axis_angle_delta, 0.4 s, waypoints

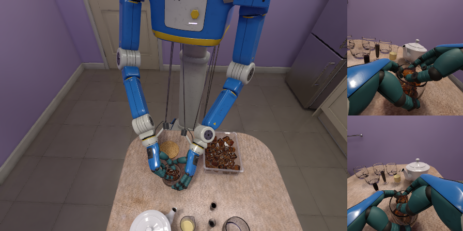R 530 99 81, -5 70 -71, 100 7 -1, 11, tips 15 30 124, 16 68 126, 6 44 70. L 527 102 38, 43 -66 -62, -84 -55 0, 77, tips 16 -1 124, 21 -93 125, 4 -93 125. Base. Camera 811 211 740, -64 -24 -73, -35 94 0

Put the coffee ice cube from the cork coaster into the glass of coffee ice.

right position: 0.0 0.0 0.0; gripper: 1.4; thumb: 0.0 -0.3 0.0; index: 0.0 0.3 0.0; middle: 0.0 0.0 0.0
left position: 0.0 0.0 0.0; rotation: -0.91 0.35 0.23 0.1; gripper: 6.2; thumb: 0.1 -1.2 0.0; index: 0.0 0.8 0.0; middle: 0.0 0.4 0.0
